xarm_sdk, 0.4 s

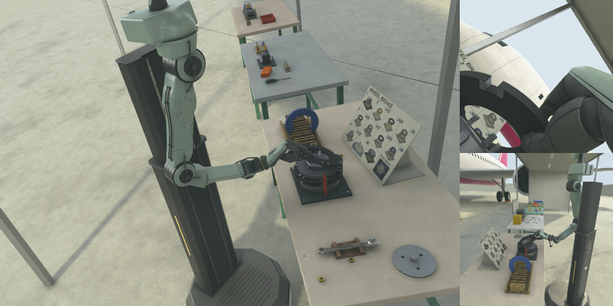R 306 332 193, 80 47 -36, 13 45 88, 0, tips 22 44 148, 22 68 150, 8 54 76, -13 51 67. Base. Camera 1037 -761 1156, -61 56 -56, 75 63 -19
arm.set_servo_cartesian([306.2, 331.8, 193.2, 112.0, 17.4, 127.4])
arm.set_gripper_position(0)
arm.move_thumb(22.1, 43.8, 148.0)
arm.move_index(22.3, 68.2, 149.7)
arm.move_middle(8.3, 53.7, 75.7)
arm.move_ring(-13.3, 51.4, 67.4)
base.move(0.0, 0.0, 0.0)

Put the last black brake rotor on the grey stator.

arm.set_servo_cartesian([305.0, 323.8, 173.1, 107.3, 13.9, 125.7])
arm.move_thumb(27.6, 77.4, 132.7)
arm.move_index(27.9, 36.0, 133.5)
arm.move_middle(8.2, 52.9, 76.2)
arm.move_ring(-13.3, 51.4, 67.3)
